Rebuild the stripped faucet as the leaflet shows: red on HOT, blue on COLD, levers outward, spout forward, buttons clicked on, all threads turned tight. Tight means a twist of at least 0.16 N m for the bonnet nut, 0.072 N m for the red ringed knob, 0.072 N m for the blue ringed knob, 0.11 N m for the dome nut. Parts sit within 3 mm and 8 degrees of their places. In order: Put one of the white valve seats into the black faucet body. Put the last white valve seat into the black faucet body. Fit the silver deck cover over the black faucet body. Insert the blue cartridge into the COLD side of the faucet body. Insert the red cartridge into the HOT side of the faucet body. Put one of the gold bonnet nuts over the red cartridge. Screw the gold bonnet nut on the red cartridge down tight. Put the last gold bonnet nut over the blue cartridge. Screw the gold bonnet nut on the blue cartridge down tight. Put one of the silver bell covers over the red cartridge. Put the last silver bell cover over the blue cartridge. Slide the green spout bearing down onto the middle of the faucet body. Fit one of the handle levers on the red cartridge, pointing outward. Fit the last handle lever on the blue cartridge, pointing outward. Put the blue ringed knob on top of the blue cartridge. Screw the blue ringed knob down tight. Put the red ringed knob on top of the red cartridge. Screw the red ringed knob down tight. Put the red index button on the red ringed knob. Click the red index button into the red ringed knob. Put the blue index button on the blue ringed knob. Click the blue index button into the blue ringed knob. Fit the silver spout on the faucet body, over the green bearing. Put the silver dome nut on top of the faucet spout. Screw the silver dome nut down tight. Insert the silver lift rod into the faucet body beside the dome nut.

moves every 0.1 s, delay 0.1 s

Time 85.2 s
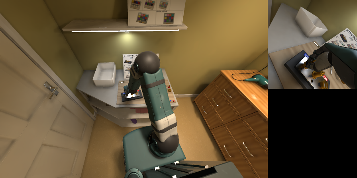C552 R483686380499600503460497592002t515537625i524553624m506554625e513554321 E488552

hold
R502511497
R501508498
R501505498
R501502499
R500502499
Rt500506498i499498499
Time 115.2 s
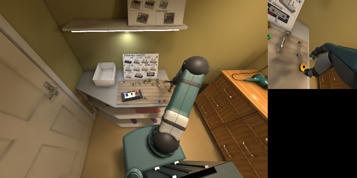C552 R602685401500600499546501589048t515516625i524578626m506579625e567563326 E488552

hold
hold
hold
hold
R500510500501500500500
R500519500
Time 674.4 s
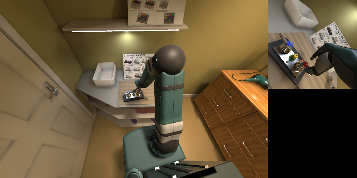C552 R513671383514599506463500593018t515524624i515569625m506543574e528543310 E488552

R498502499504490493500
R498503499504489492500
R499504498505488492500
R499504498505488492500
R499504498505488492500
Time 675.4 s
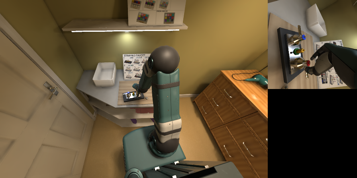C552 R512676382531591528433500574018t515524624i515569625m506543574e526546314 E488552

R500504500
R500500500500500500500
hold
hold
hold
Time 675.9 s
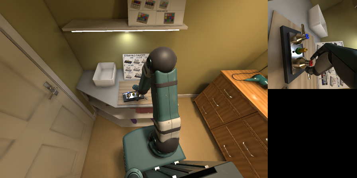C552 R512679382532590530432500573018t515524624i515569625m506543574e525548316 E488552

Rt500504500i500495500
hold
Rt500504500i500495500
Rt500504500i500494500
Rt500504500i500495500
Rt500504500i500499500
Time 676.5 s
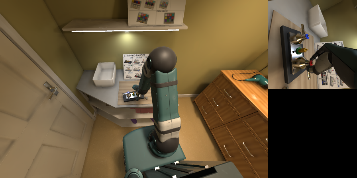C552 R512679382532590530432500573010t515529624i515563626m506543574e525548316 E488552

Rt500504500
Rt501506498i502490497m500500499
Rt501512496i503483495m500500497
Rt502518494i504477492
Rt502518494i503479492m500500497
Rm500500497
R501500501496507505500m500500497
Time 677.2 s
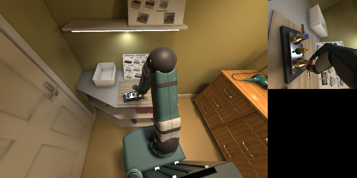C552 R512679382532590530432500573006t515532624i516561626m506544571e525548316 E488552

R502499503489520514500m500500497
R503499504488523516500
R502500502493513509500t504519494m500500497
hold
R502500500500501500500i503481493m500500497
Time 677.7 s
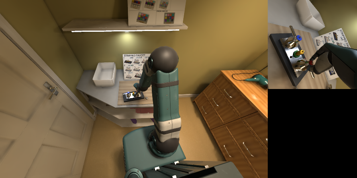C552 R512679383521597512451500587006t513531624i516560625m506544567e527548315 E488552

R502500500
hold
R502500501498508505500m500501498
R504500502494521514500
R505500502494524516500
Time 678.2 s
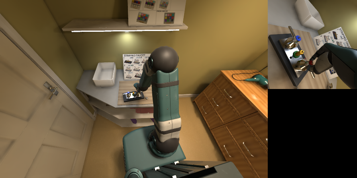C552 R512679383516598508459499591007t512531624i516560625m506544563e527548316 E488552

R504500501497514509500t508520493i503482493
hold
hold
R502500499498514510500
R504500500497526518500
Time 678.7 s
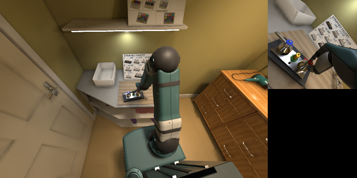C552 R513679383504600502478499597007t512531624i516560625m506545563e528548316 E488552

R503500500498520514500
R502500500500508505500
hold
Rt508519493
hold
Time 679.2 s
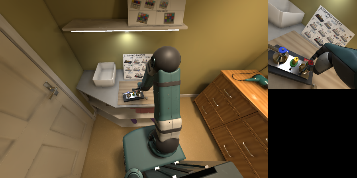C552 R513679383488599501501499600007t513531624i516560625m506545563e529548316 E488552

hold
R502500499
Rt509520494i503482494
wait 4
Rt504510497i501490497
Rt499500500i500499500
Rt500498500i500502500
Rt501496500i500504500
Rt502493500i500508499m500500502
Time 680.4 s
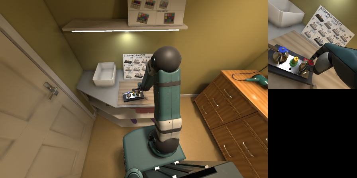C552 R513679383488599501501499600010t513530624i516563626m506545563e529548316 E488552

Ri499508499m500497504
Rt501497500i500504499m500500507
Rm500500506
Ri500499500m500500506
Rm500500505
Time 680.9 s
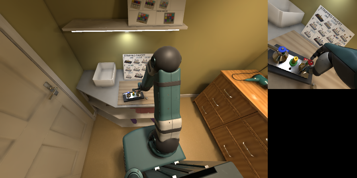C552 R513679383488599501501500600018t515524624i515570625m506544570e529548316 E488552

Rm500500503
Ri500499500m500500502
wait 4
R499500500
hold
hold
hold
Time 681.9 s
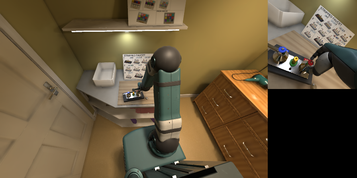C552 R513679383488599501501500600017t515524624i515569625m507543574e529548316 E488552

R498500500501486490500
R496500500503471480500
R495500499506465476500
R495500498508465476500
R496501496512465476500
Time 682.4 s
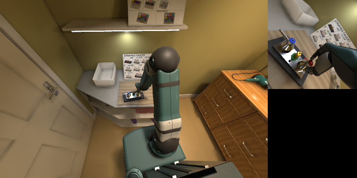C552 R513679383514599507462499593017t515524624i515569625m507543574e528548316 E488552

R496501496514469478500
R497501497510481486500
hold
R500500499501499499500
R500500500500500500500
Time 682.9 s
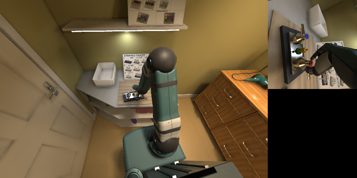C552 R512679383532590530431500573017t515524624i515569625m507543574e525548316 E488552

hold
hold
Rt500504500i500496500
hold
Rt500504500i500496500
Rt500503500i500496500
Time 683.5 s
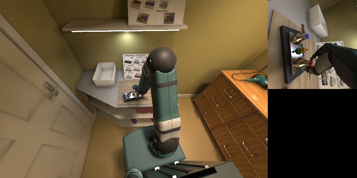C552 R512679383532590530431500573013t515527624i515567625m507543574e525548316 E488552

Rt500503500i500496500
Rt500503500i500496500
Rt499499500i500496500
Rt500502499i500498499
Rt501510497i502491497m500500498
Rt502517495i503485494m500500497
Rt502519494i503483494m500500497
Rm500500497
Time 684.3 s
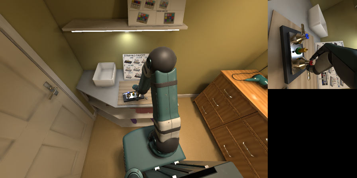C552 R512679383532590530432500573006t516531624i516561625m507543572e525548316 E488552

R500499500499502502500m500500497
R502499502493513510500i502483494m500500497
R503498503488524517500m500500497
R502498503490519513500
R502499501496508505500m500500497
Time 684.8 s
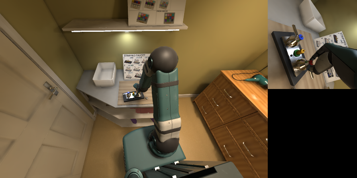C552 R512679383521597512450500587006t514531624i516561625m507543567e527548315 E488552

hold
Rt505518494m500500497
R502499500499502501500
R503499501496514510500
R504499502494525517500m500501499
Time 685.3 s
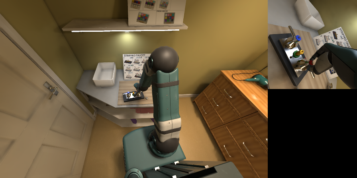C552 R513679383519598510454500589006t513531624i516561625m507544564e527548315 E488552

R504499502495520513500
hold
R502500500499502501500t508518494i503484494
hold
hold
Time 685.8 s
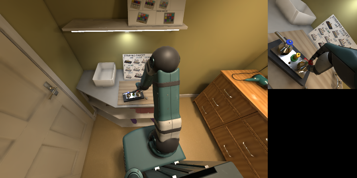C552 R513679383505600501476500597006t513531624i516561625m507544563e528548316 E488552

R502499500499514509500
R504500500498526518500
R503500500498520514500
hold
R501500500500501501500t508518494
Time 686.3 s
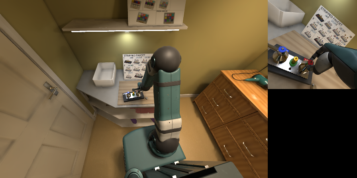C552 R513679383488599500501500600006t513531624i517561625m507544563e529548316 E488552

hold
hold
R502500499502514511500
R504500498503526520500
R504500499502520516500
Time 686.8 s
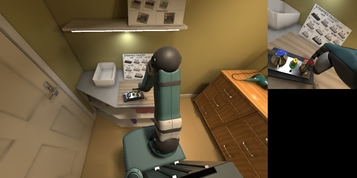C552 R513679383474596506520499598007t515531624i517561625m507544563e530548317 E488552

R502500500
hold
R502500500
Rt503514496i501488496
Rt500505499i500496499
Rt499499500i500501500
Rt499497500i500503500
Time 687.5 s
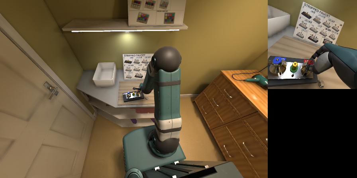C552 R513679383469595509526499597008t517530624i517562625m507544563e530548317 E488552

Rt500496500i500505500
hold
Rm500500501
Rt499498500i499502500m500499505
Ri499502500m500498507
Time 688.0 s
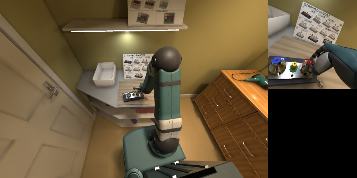C552 R514679383470595509526499597014t517526624i517566625m507544564e530548317 E488552

Ri499502500m500499507
Rt499499500m499500506
Ri499501500
hold
Rm500501501
hold
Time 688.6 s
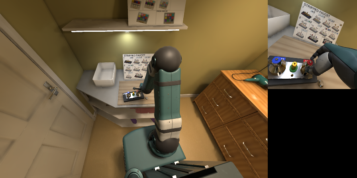C552 R514679383470595509526499597017t516525624i515569625m506543573e530548317 E488552

hold
R500489500t500499500i500501500m500500501
R501479500500499499500
R506483501499495494500
R510494502499490489500
R512501504499487487500
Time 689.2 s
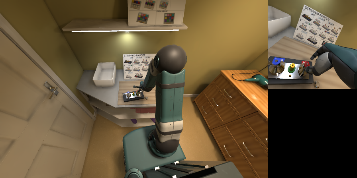C552 R516673383477597506518498598018t516524624i515570625m506543574e531545312 E488552

R513503503499486487500
R513503502499487487500
R512503502499487488500
R510503501499490491500
R507502501499493494500
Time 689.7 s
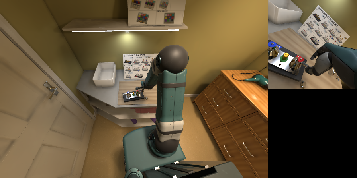C552 R523675384496600501497499600018t516524624i515570625m506543574e533545313 E488552

hold
R501500500500499499500
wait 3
Rt500499501i500501501
Rt499491502i499510502
Rt499479502i499521502
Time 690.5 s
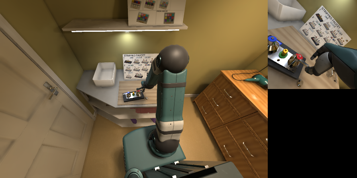C552 R524675384500600501492499600019t515523624i515571625m506543574e533545313 E488552

Rt500474500i500529498
Rt501474497
Rt501483496i501513496
hold
hold
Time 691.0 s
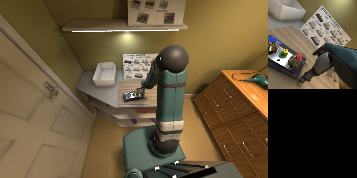C552 R524675384500600501492499600066t516490624i515599626m506543574e533545313 E488552

hold
hold
R511502502500503500500t500510502i500495500
R524503503500506500500t500517499i500489500
R538505504500509500500t500517496
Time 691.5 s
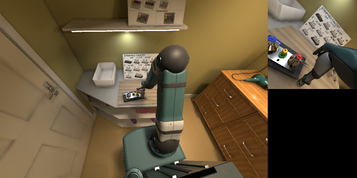C552 R526675385500600501494499600067t516490623i515599626m506543574e534545314 E488552

R548507503500511500500t499513490i500495498
R554508501500513500500t500512485i500493488
R556508499500513500500t501513487i501489482
R557507496500513499500t501513492i501490484
R558508493500513499500t501510497i501491492
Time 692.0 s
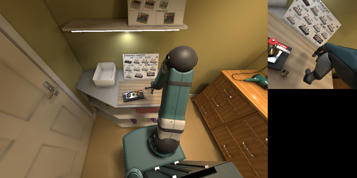C552 R549679385500600500514500599032t516515609i516581615m506543574e543548316 E488552

R557508490500513500500t501505499i501490498
R556508488500513500500t500501500i500495500
R556507485500513500500t500499500i501495500
R556507482500513499500
R554508479500513499500t500502500
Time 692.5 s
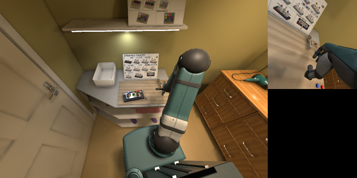C552 R580683379500600500540500592018t517524607i517569608m506543574e559551316 E488552

R553509477500513500500t500500499
R550510476500512500500t500504499i500496499m500500498
R544513477500511499500t500501499i500498499m500500499
R530515483500507499500t500505499i500495498m500500498
R517515490499504500500t500500501i499502501m500500501
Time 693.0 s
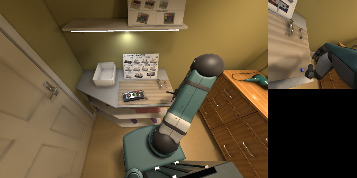C552 R603688369500600500557500582013t517526606i518565607m506543573e570554315 E488552

R507510495t500500501
hold
R501500499i500501500
hold
hold
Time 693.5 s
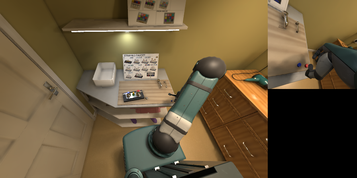C552 R607692366500600500560500580013t517527606i517567608m506543574e574558316 E488552

hold
R503506499501501500500
R506513498
R507518498500501500500
R505519499
R503518499
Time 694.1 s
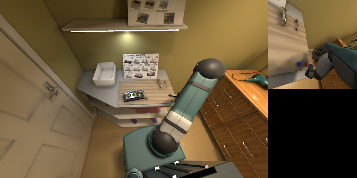C552 R609697366500600500561500579013t517527606i517567608m506543574e576561318 E488552

R501517499
R501515499
R500512500
R500507500
R500503500500500500500
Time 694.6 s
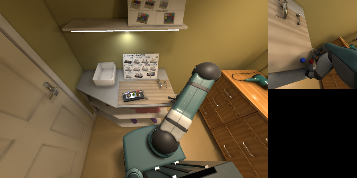C552 R610705366500600500561500579013t517527606i517567607m506543574e580568322 E488552

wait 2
Ri500501502
Rt501499501
R499503499500500500500i499501502
R499503499
Ri499502502
Rt501505500i500496501
hold
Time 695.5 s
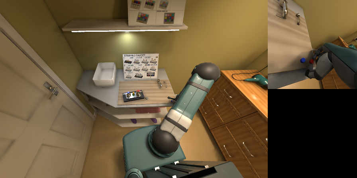C552 R610705366501600501562499579013t517527606i517566607m506543574e580568322 E488552

Ri500495500
Ri501496500
Ri501496501
Rt500502501i501496501
Rt500503501i500496501
